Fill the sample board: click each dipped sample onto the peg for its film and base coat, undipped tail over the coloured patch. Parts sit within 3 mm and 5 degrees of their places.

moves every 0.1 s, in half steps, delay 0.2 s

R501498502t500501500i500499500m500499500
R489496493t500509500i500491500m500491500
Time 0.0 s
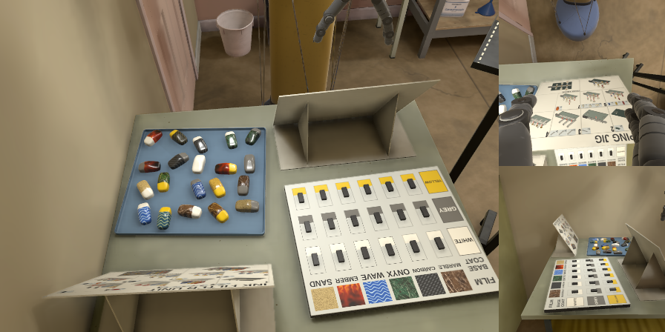C552 R559642467500600500600500493152t500408677i515590678m485590678e463518503

R467496476t500512500i500488500m500488500
R443494459t500511499i500489499m500489499
R425494448t500508499i500490499m500490499e454502510
R416494442t500507500i500489500m500489500e453500512
R416492442t500506500i500488500m500488500e456502511
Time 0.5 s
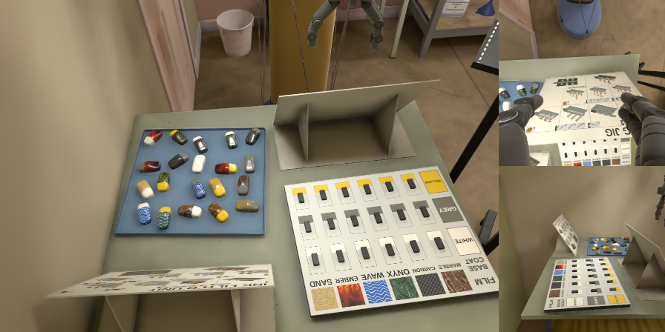C552 R547641458500600500600500493131t500422676i515576678m485576678e455518504

R416492442t500506500i500488500m500488500e458504511
R416492442t500507500i500488500m500488500
R418492442t500508500i500488500m500488500
R416492442t500508500i500488500m500488500
R416494442t500509500i500488500m500488500e476504506
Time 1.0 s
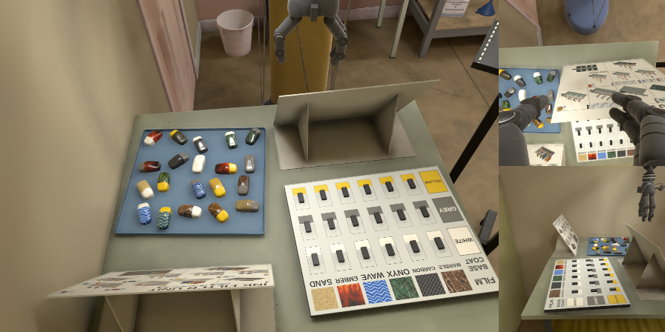C552 R526640443501600500600499493106t500431677i515559678m485559678e445518507

R416494442t500509500i500488500m500488500e482504505
R420492443t500510500i500488500m500488500e485508502
R426492446t500510500i500488500m500488500e490510499
R437492456t500510500i500488500m500488500
R453494468t500511500i500495500m500495500
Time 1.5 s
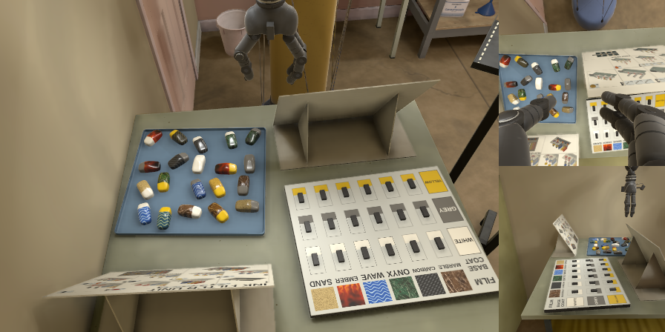C552 R502639427501600500600499493074t500445677i515542678m485542678e437519510

R472496482t500512500i500495500m500495500
R491496493t500512500i500496500m500496500
Rt500512500
Rt500506499i500493499m500493499
Rt500503500i500499500m500499500
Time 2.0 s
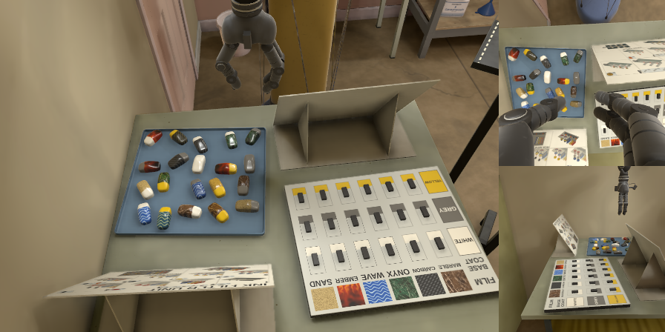C552 R493638420500600500600500493047t500462677i515532678m485532678e435520510

Rt500507498i500496499m500496499
Rt500502500i500502500m500502500
R505496505
hold
hold
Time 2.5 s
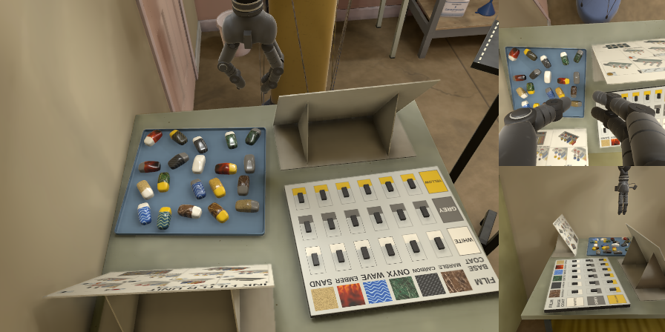C552 R493638420500600500600500493036t500470676i515528677m485528677e435520510

R503496503
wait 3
R501496504 B501501500
R498496506
R496498505 B501502500
R496498507 B502503501
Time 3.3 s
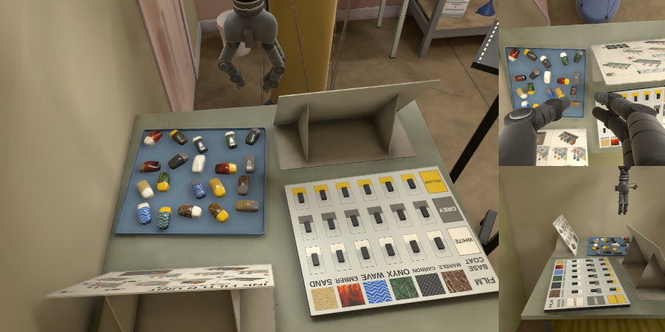C552 R493638421500600500600500493038t500469676i515530678m485530678e435520510

R496496507 B502504501
R496496507 B502504501
R493498511 B503504501
R489496511 B504505501
R487498511 B504506501
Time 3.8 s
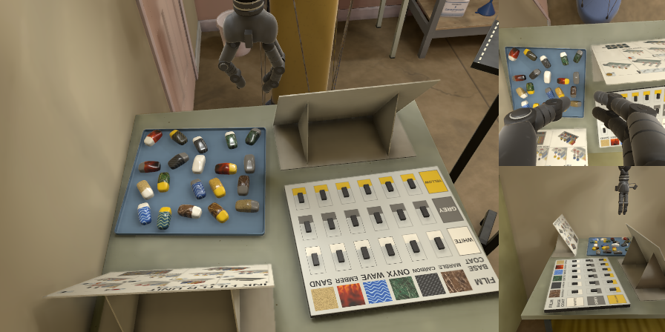C552 R494638421500600500600500493038t500469676i515530678m485530678e435520510

R487498511500502500500 B504506501
R488496513 B504506501
R486494515 B505507501
R484496514 B505508501
R482498514e488498507 B505509501
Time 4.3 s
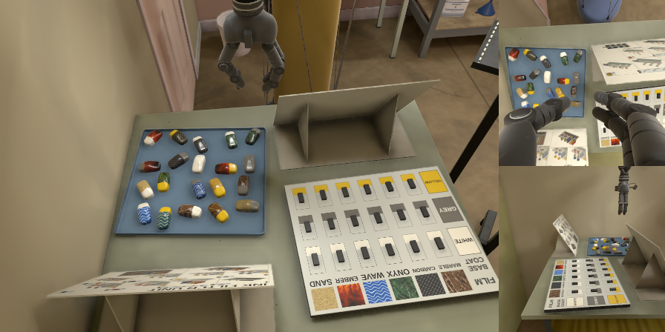C552 R493638421500600500600500493038t500469676i515530678m485530678e434519509

R481498516 B506509502
R483496518 B506509502
R479498517 B506510501
R476498518500502500500 B507510501
R476496520 B507511502
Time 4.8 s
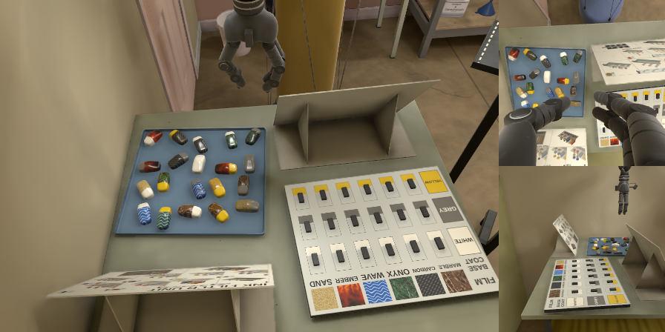C552 R494638421500600499600500494038t500469676i515530678m485530678e434518509

R476496518 B507511502
R476496520 B507511502
R476496520 B508512502
R473498522 B508512502
R473498522499502502500 B508512502
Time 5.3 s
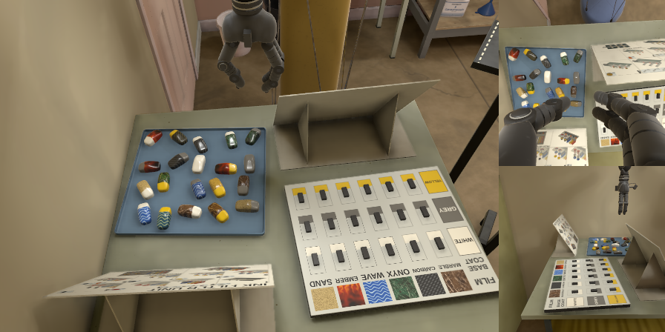C552 R493638421500600499600500493038t500469676i515530678m485530678e433518508

R471498523e479500515 B508513503
R471496521e479500515 B509513502
R473494524e475502516 B509514502
R471496523502502501500e472504517 B509514502
R468498525e472506517 B509514503
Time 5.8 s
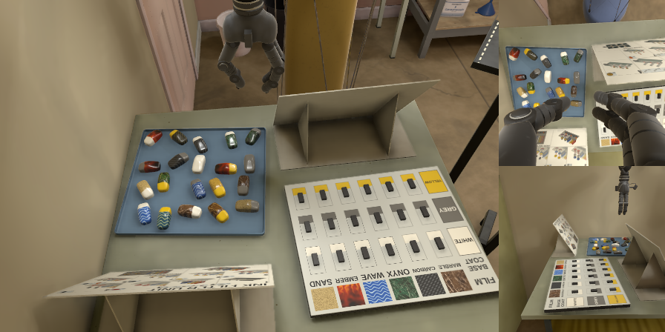C552 R493638421500600499600500493038t500469676i515530678m485530678e434517507

R468498525e472506519 B509514503
R469498523500500500500e472506519 B509514502
R468496525e471506521 B509514502
R468496525500502500500e471506521 B510515503
R468496525 B510515503
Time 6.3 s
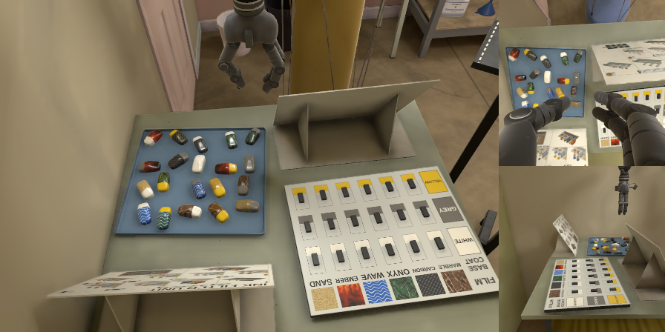C552 R493638421500600500600500493038t500469676i515530678m485530678e434517507

R468496525 B509514502
R468498525 B509514502
R466496526500502500500 B510515503
R468496525 B510515503
R470496525 B510515502
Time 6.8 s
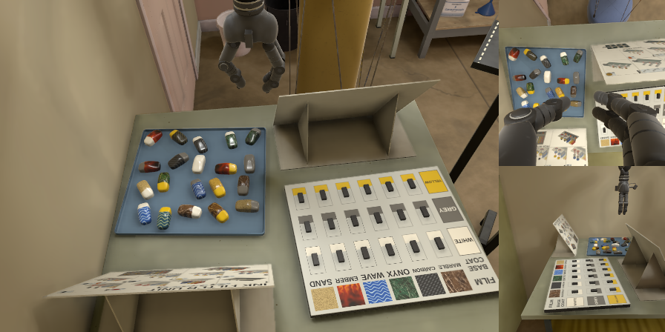C552 R493638421500600499600500493038t500469676i515530678m485530678e435518508

R468498525e477502523 B509515502
R466496524 B509514503
R468496526 B509514503
R468496525500502500500 B510515502
R469498523 B510514502
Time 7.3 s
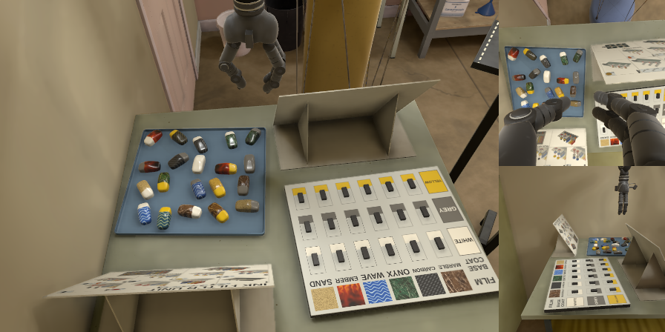C552 R494638420500600499600500494038t500469676i515530678m485530678e436519508

R469498523 B509514502
R469498523 B509514503
R470496525 B509514502
R473496524499502502500e482504522 B508513502
R471496523 B508513502
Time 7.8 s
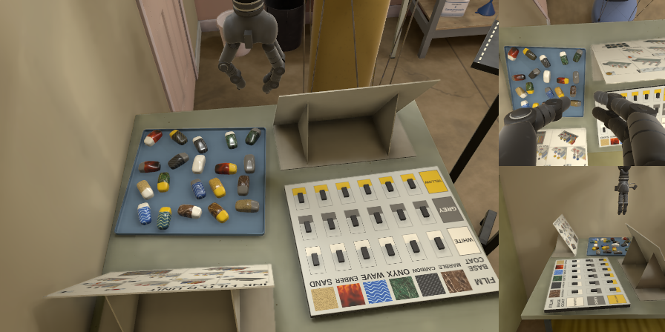C552 R494638420501600499600499493038t500469676i515530678m485530678e437521509

R473494522 B508513502
R473498522 B508512502
R474498520 B508512502
R474496520502502501500 B508512502
R476496520 B508511502
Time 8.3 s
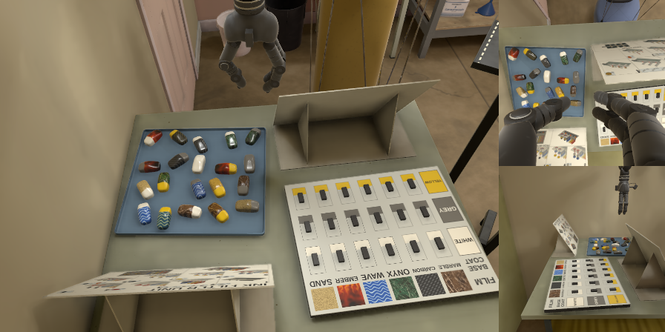C552 R494638420500600499600500493038t500469676i515530678m485530678e439523511

R478496519 B507510502
R478498519e484506521 B507511502
R478498519 B507511502
R481494518 B506510502
R481496516 B506509502
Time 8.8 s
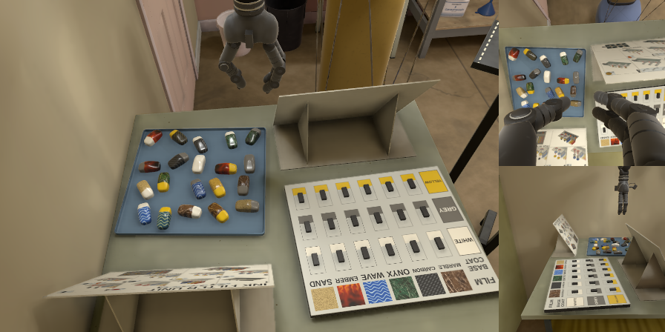C552 R494638420500600500600500493038t500469676i515530678m485530678e441525512

R481498516500502500500 B506508501
R482498514 B505508501
R484496514 B505508501
R488496515 B505507501
R488496513 B504507501
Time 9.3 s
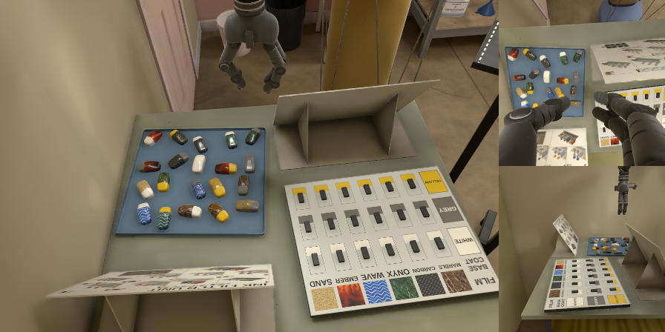C552 R494638420500600500600500493038t500469676i515530678m485530678e442527513

R489496511 B504506501
R491496512 B504505501
R489498509 B503505501
R492498508e496502507 B502505501
R495496509 B502504501
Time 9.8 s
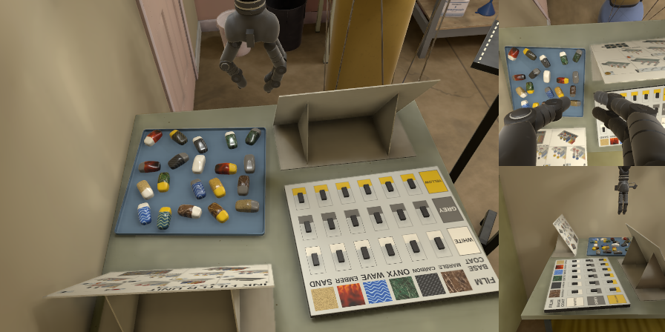C552 R494638420500600500600500493038t500469676i515530678m485530678e444529514

R498494508 B502503501
R496496507 B502502500
R496498505 B502502500
hold
R501496502
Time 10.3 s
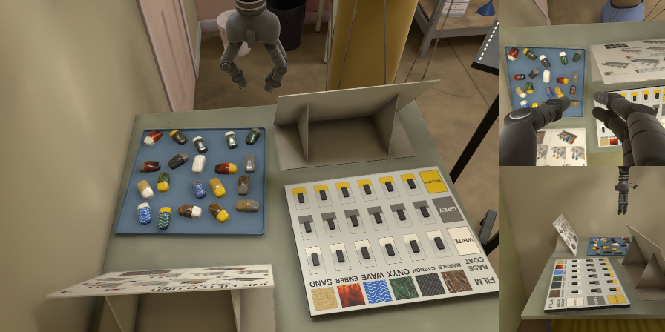C552 R494638420500600500600500494038t500469676i515530678m485530678e445529514

hold
hold
hold
hold
R485502510500494500500
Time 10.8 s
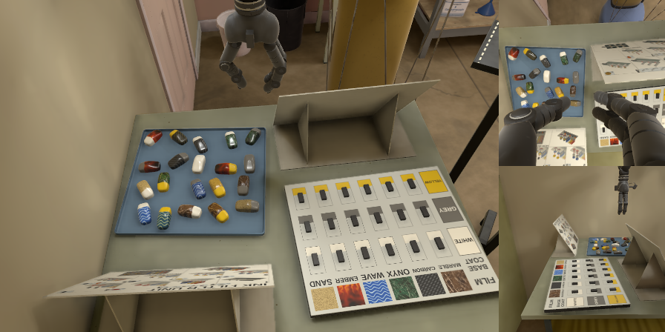C552 R494638420500600500600500494038t500469676i515530678m485530678e445529514

R466508520500488500500
R448518531500484500500
R436530536500482500500e467542545
R432540537500484500500
R434550538499484502500
